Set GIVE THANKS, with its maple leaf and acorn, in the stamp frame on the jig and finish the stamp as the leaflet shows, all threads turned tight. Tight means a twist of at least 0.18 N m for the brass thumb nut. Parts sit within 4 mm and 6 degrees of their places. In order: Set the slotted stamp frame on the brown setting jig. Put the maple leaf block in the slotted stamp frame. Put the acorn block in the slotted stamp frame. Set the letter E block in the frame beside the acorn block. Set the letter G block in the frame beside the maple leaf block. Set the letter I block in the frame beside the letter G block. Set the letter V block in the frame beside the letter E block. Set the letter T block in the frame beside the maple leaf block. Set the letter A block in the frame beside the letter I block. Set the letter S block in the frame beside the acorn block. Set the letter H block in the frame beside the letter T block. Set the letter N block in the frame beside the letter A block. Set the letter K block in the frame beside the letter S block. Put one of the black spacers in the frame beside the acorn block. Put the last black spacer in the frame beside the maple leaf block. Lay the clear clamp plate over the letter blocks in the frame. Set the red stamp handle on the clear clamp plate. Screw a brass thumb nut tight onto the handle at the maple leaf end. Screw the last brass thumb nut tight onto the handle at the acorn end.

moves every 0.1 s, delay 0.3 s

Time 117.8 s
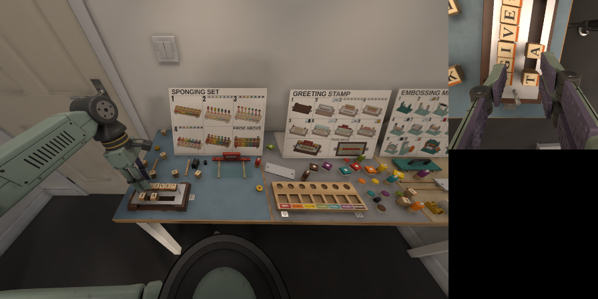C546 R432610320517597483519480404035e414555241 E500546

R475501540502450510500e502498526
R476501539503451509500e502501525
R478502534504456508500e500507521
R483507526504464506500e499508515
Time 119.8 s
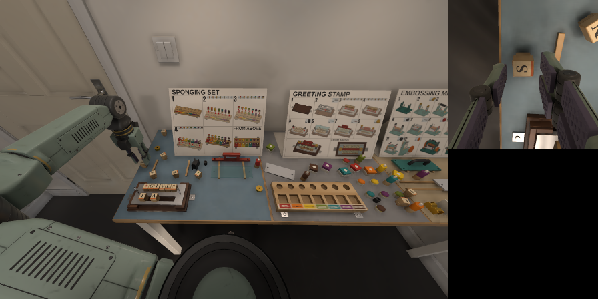C546 R411624354500600500600500506035e414558264 E500546

hold
hold
R500500499500500500484
hold
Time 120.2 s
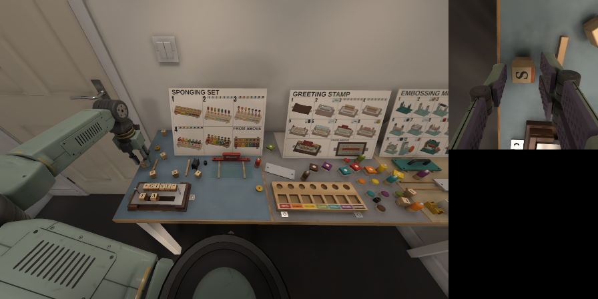C546 R411627354500600500600500507035e414559264 E500546

R500500500
hold
hold
hold
R500493500500500500495
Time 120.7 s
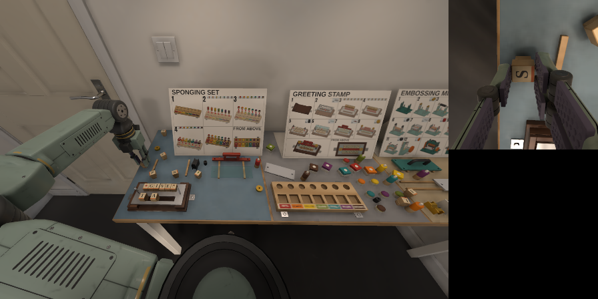C546 R411627354500600500600500507024e414559264 E500546

R500480500
R500467499
R502459498
R505461495500502500500
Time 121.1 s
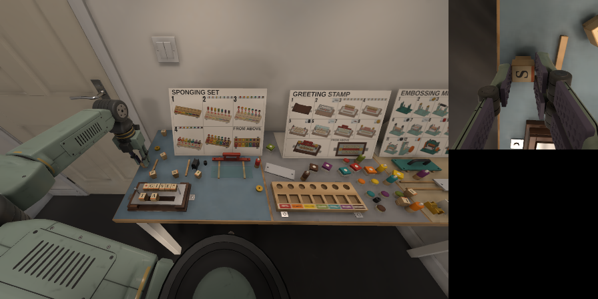C546 R411626354500600500600500507023e414559264 E500546

R508471492500506500500
R513482488500514500500
R517489482499524500500
R526493474499534500500
